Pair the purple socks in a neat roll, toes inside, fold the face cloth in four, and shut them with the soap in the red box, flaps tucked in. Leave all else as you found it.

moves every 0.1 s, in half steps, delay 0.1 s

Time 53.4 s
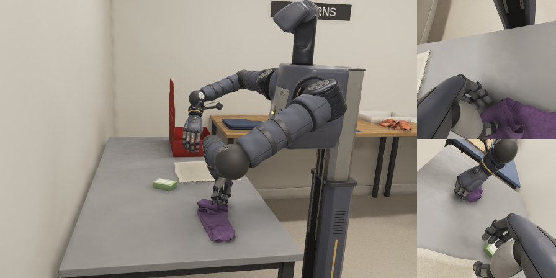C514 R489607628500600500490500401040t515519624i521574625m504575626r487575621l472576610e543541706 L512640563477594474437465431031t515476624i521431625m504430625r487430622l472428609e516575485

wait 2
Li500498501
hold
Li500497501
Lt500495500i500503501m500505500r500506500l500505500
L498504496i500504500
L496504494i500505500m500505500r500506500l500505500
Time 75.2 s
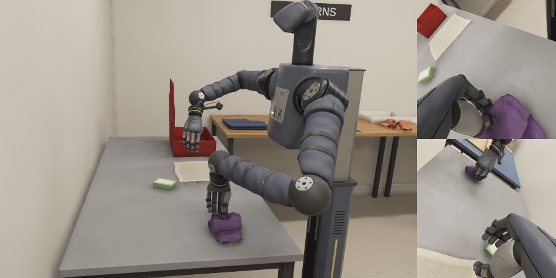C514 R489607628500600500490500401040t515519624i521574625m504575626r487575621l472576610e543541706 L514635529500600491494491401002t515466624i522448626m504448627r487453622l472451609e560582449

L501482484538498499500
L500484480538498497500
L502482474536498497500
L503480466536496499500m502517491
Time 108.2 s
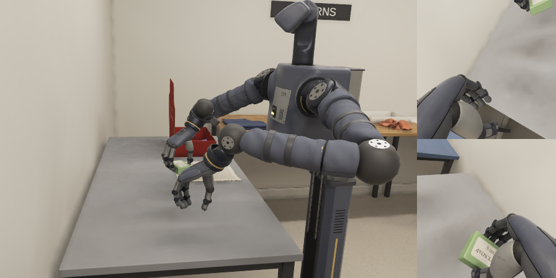C514 R476605559500600500417500444050t515509624i521574625m504574626r487574621l473570610e494576654 L494602476500600500590500456034t515478624i521429625m504428625r488428622l472427609e586557434

B500500551
B500500557
B500500562
L502500500 B500500567
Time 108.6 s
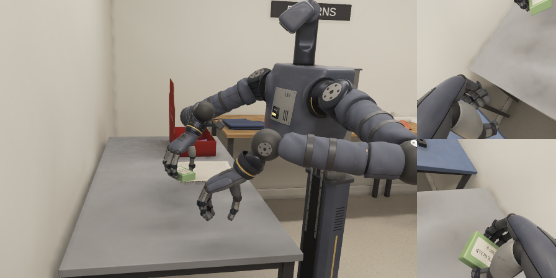C514 R480605541500600500427500432050t515509624i521574625m504574626r487574621l473570610e483576637 L511602462500600500596500471034t515478624i521429625m504428625r488428622l472427609e608556435

B500500571
R502498500 B500500575
B500500577
B500500579
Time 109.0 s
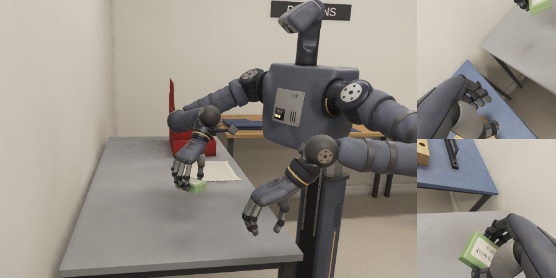C514 R490605517500600500444500417050t515509624i521574625m504574626r487574621l473570610e471576612 L538602447500600500600500493034t515478624i521429625m504428625r488428622l472427609e638556442

B500500581
Rt501520498m500494498 L502498500500498500500 B500500582
B500500582
B500500581
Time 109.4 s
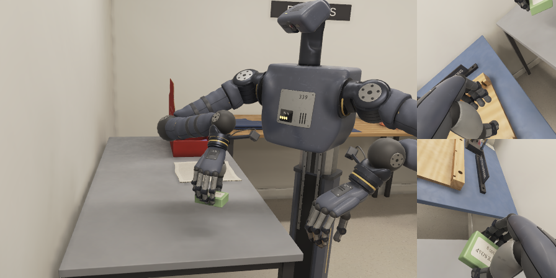C514 R507605493500600500466500406050t515509625i521574625m504574625r487574621l473570610e465576582 L571602437500600500598500519034t515478624i521429625m504428625r488428622l472427609e669556458

R500500500 B500500579
B500500576
B500500573
B500500569
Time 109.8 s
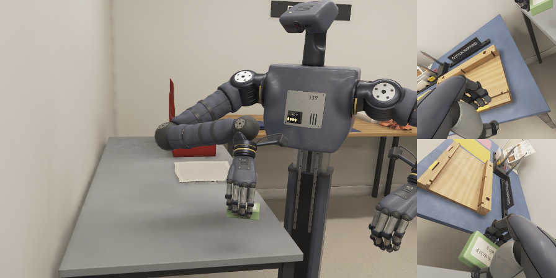C514 R529605476500600500490500401050t515509625i521574625m504574625r487574621l473570610e467576551 L605602437500600500591500542034t515478624i521429625m504428625r488428622l472427609e694556480

B500500565
L498500500 B500500560
B500500554
B500500548
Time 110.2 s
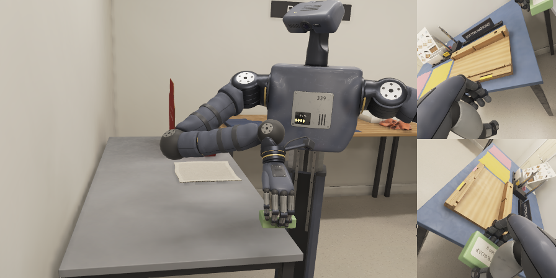C514 R549605465500600500510500400050t515509625i521574625m504574625r487574621l473570610e474576526 L631602442500600500581500559034t515478624i521429625m504428625r488428622l472427609e711556503

R498498502 B500500541
B500500534
L498500500 B500500527
R498500500 L498500500500502500500 B500500519
